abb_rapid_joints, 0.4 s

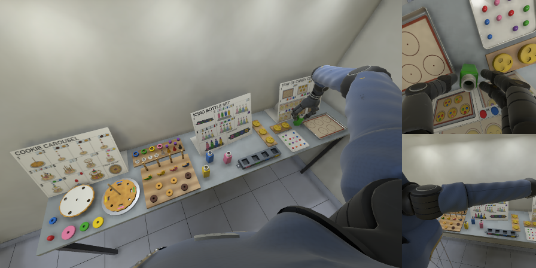R joints 80 52 -128 29 -57 35 7, 750 -939 75, 0 0 -100, 30 95 0, 49, tips 0 -36 177, 15 35 178, -15 35 178. Torso joints 873. Base. Head -15 50. Camera 141 -23 883, 61 -16 -77, -26 -97 0
MoveAbsJ [79.7,52.2,-128.0,28.8,-56.7,35.3,7.1], vmax, fine, tool0;
g_MoveTo 48.5;
Set_thumb [0.0,-36.4,176.6];
Set_index [15.2,34.6,178.3];
Set_middle [-15.2,34.7,178.3];
Set_torso [872.6];
Set_base [0.0,0.0,0.0];
Set_head [-14.9,50.1];

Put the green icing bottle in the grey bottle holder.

MoveAbsJ [78.5,51.8,-126.9,27.8,-56.5,35.0,6.7], vmax, fine, tool0;
g_MoveTo 34.4;
Set_thumb [0.0,-28.0,176.6];
Set_index [15.2,26.6,178.2];
Set_middle [-15.2,26.6,178.2];
Set_head [-14.7,50.1];
